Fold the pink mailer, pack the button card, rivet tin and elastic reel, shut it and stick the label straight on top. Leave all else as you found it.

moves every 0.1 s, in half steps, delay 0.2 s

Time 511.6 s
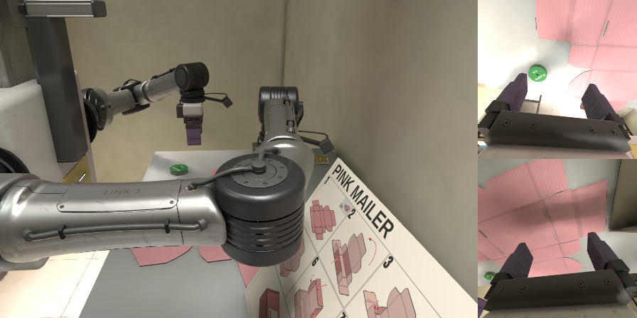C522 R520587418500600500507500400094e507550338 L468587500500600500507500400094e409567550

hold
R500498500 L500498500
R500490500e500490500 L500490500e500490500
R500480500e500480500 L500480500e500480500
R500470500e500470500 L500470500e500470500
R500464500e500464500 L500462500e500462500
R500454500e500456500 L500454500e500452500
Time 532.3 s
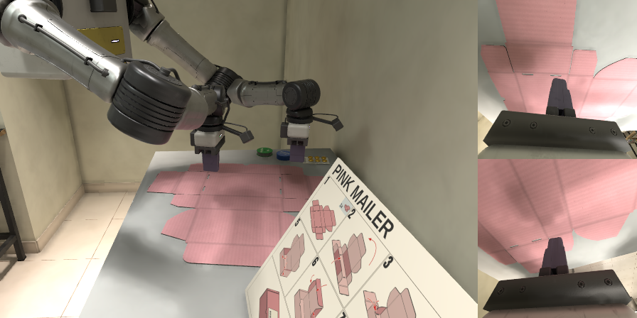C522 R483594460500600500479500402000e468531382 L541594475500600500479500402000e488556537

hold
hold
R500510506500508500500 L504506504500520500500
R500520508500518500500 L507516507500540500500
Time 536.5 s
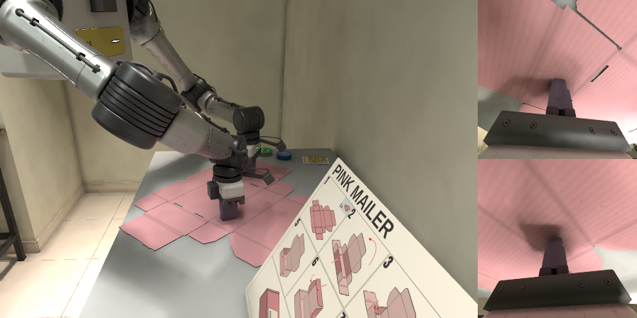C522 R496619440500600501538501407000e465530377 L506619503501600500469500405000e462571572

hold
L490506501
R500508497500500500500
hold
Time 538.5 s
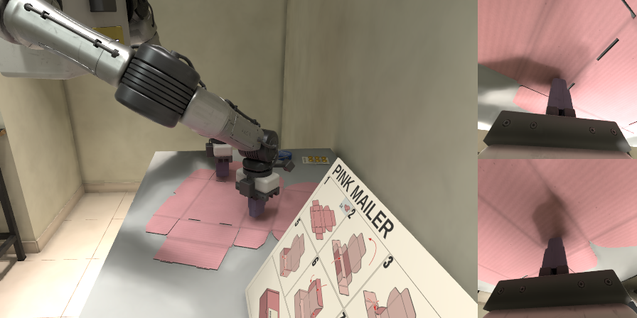C522 R511611440500600500570500429000e471522382 L488613499500600500513500401000e449577570

R440458504500560500500 L470450536501518501500
R439464505500562500500 L464454547500524500500
R440462504501562501500e483490470 L464456550500524500500e508464567
R440460504500562503500 L464458550500524500500e519452573
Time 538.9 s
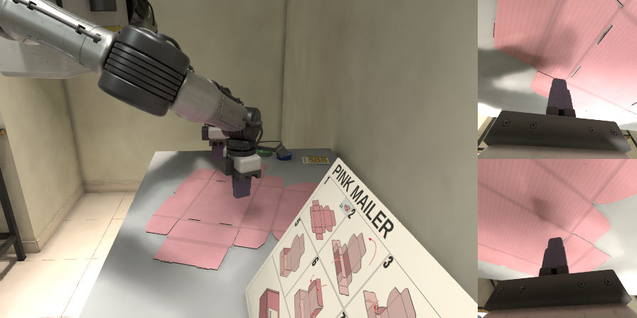C522 R500600440501600500536500407000e468518374 L483602506500600500502500400000e449573578

R442460502499562501500 L466460548501524501500e522446573
R446464504500558500500 L466468546501524501500e518444566
R452470504500550500500 L470476539500520500500e507454554
R472484502500530500500 L482486522499512501500
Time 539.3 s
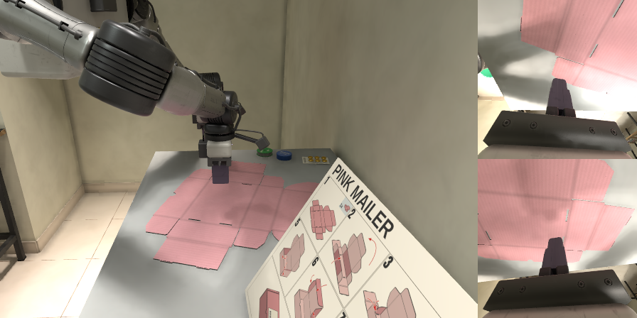C522 R487591441500600500492500400000e464516368 L476594516500600500484500401000e453562593

R490496501501512501500 L493496507
L500500500
hold
hold
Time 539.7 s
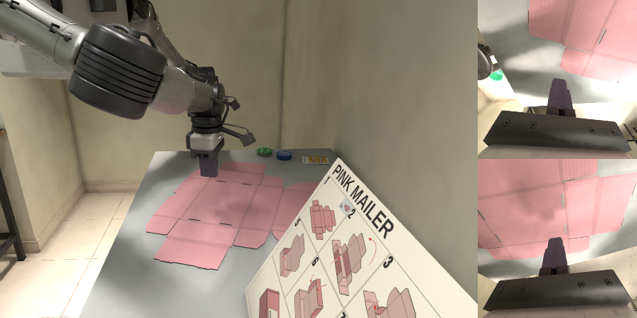C522 R484589441500600500478500402000e463517367 L473592519500600500478500402000e452559597

Re486530497
Re472556493
Re465568495
Re465566497
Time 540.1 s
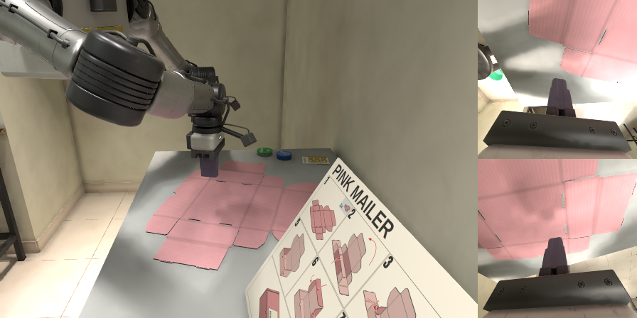C522 R484589441500600501478500402000e460523366 L474592519500600500479500402000e452559597

Re465568503
R500500500e463566507
Re464564512
Re463564516
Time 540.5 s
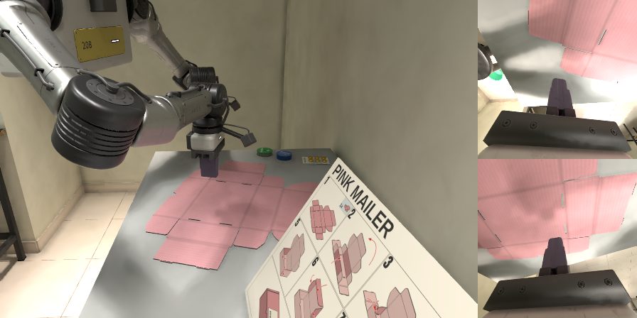C522 R484589441500600501478501402000e452537366 L474592519500600500479500402000e453559597

Re464564520
Re464560523
Re470550523
hold
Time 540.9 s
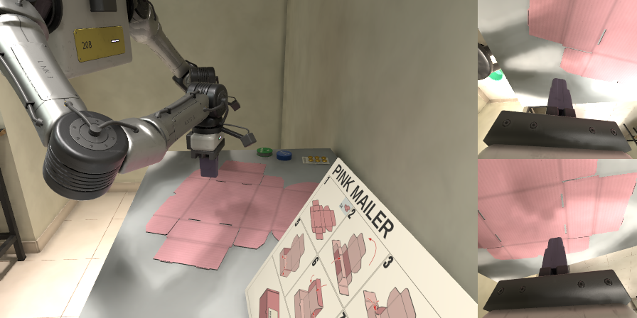C522 R484589441500600501478500402000e444550370 L473592519500600500479500402000e453559597

hold
hold
R508532529504502499500 L510536505500502500500
R516566559509504497500 L518572508500506500500
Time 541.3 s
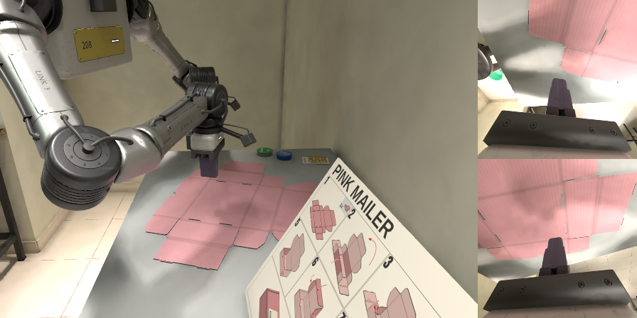C522 R484589441500600500478500402000e442553371 L474592519500600500479500402000e453559597

R516594567509504497500 L517592509
R515602554507504499500 L511592506500504500500
R508592529504502499500 L504578502
R503574509 L501560499
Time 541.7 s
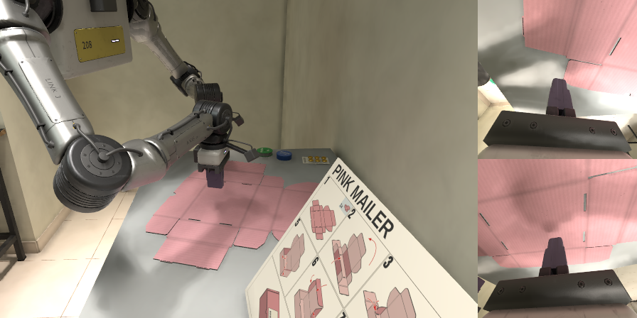C522 R487607453501600506475506403000e442561382 L477609520500600500475500403000e449561597

R500550500 L500540497
R500530500 L499526496
R501520499 L499514493
R501516499 L498506489
